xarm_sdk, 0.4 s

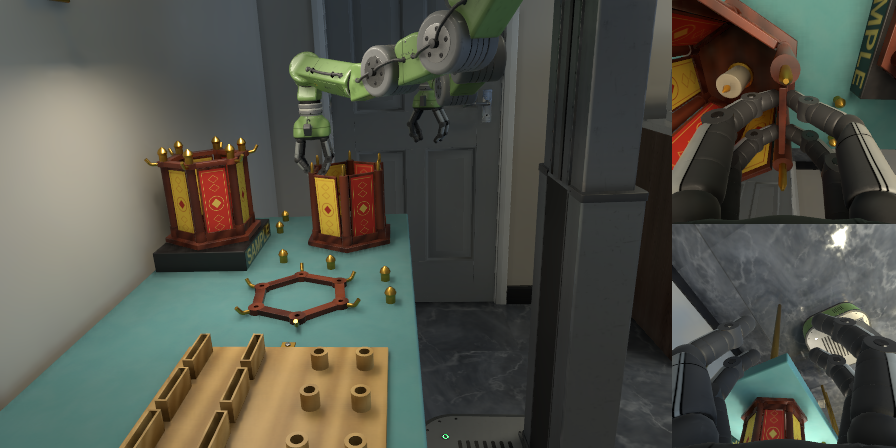R 152 -616 191, 0 0 -100, -90 43 0, 51, tips 18 -33 147, 18 33 147, -18 32 146, -18 -32 146. L 466 -240 172, 0 0 -100, 100 -1 0, 1, tips 18 7 147, 18 -10 147, -18 -10 146, -18 7 147. Base. Camera 264 1043 455, 12 -94 -31, -99 -10 -6
right.set_servo_cartesian([152.0, -615.5, 191.2, -179.8, 0.0, -115.6])
right.set_gripper_position(341)
right.move_thumb(18.3, -33.4, 146.6)
right.move_index(18.4, 33.2, 146.5)
right.move_middle(-18.4, 32.5, 146.4)
right.move_ring(-18.4, -32.4, 146.3)
left.set_servo_cartesian([466.5, -240.0, 172.4, 179.9, -0.2, 89.4])
left.set_gripper_position(7)
left.move_thumb(18.4, 7.1, 147.1)
left.move_index(18.4, -9.9, 147.5)
left.move_middle(-18.4, -10.1, 146.4)
left.move_ring(-18.4, 7.4, 146.6)
base.move(0.0, 0.0, 0.0)

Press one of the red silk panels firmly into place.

right.set_servo_cartesian([152.2, -615.7, 191.1, -179.8, -0.1, -115.6])
right.move_thumb(18.3, -33.9, 146.5)
right.move_index(18.4, 33.1, 146.6)
right.move_middle(-18.4, 32.4, 146.3)
right.move_ring(-18.4, -32.8, 146.1)
left.set_servo_cartesian([466.6, -239.9, 171.4, 179.9, -0.1, 89.4])
left.set_gripper_position(55)
left.move_thumb(18.4, 11.7, 147.5)
left.move_index(18.4, -13.1, 147.9)
left.move_middle(-18.4, -14.7, 146.8)
left.move_ring(-18.4, 11.8, 147.0)
base.move(-0.1, -0.1, 0.0)
